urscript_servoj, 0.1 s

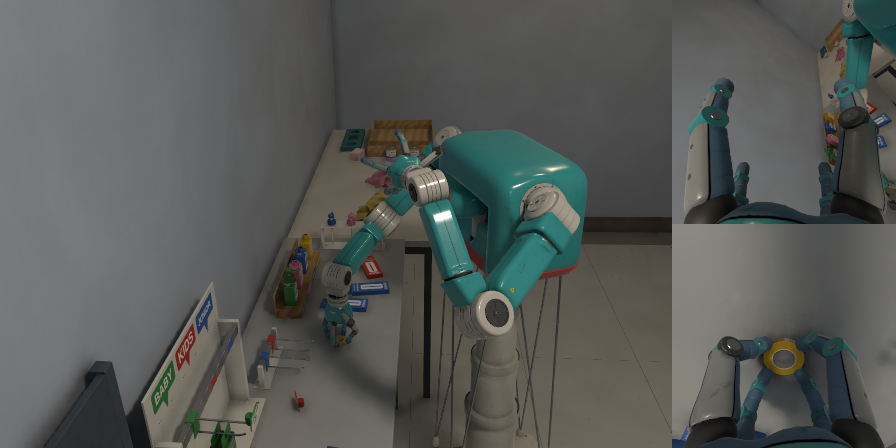R joints 46 9 -51 61 41 -84 85, 471 -77 833, 1 0 -100, 81 -59 1, 38, tips 0 -26 123, 26 0 123, 0 26 123, -26 0 123. L joints 52 41 -7 125 -74 58 -110, 348 70 1419, 3 -100 -7, -97 -1 -22, 126, tips 0 73 123, 73 0 123, 0 -73 123, -73 0 123. Torso joints 588. Base. Camera 817 1456 1956, -20 -88 -43, -97 25 -5
servoj([0.7987, 0.1593, -0.8961, 1.0592, 0.7150, -1.4574, 1.4809]) # right
rq_move(179) # right
set_thumb([0.000, -0.026, 0.123]) # right
set_index([0.026, 0.000, 0.123]) # right
set_middle([0.000, 0.026, 0.123]) # right
set_ring([-0.026, 0.000, 0.123]) # right
servoj([0.9040, 0.7136, -0.1146, 2.1884, -1.2836, 1.0152, -1.9168]) # left
rq_move(0) # left
set_thumb([0.000, 0.073, 0.123]) # left
set_index([0.073, 0.000, 0.123]) # left
set_middle([0.000, -0.073, 0.123]) # left
set_ring([-0.073, 0.000, 0.123]) # left
set_torso([0.588])
set_base([0.000, 0.000, 0.0000])

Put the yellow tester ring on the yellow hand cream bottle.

servoj([0.7973, 0.1885, -0.8797, 1.1448, 0.7213, -1.5093, 1.5048]) # right
rq_move(208) # right
set_thumb([0.000, -0.024, 0.122]) # right
set_index([0.022, 0.000, 0.121]) # right
set_middle([0.000, 0.021, 0.121]) # right
set_ring([-0.021, 0.000, 0.121]) # right
servoj([0.9045, 0.7136, -0.1151, 2.1890, -1.2843, 1.0148, -1.9158]) # left
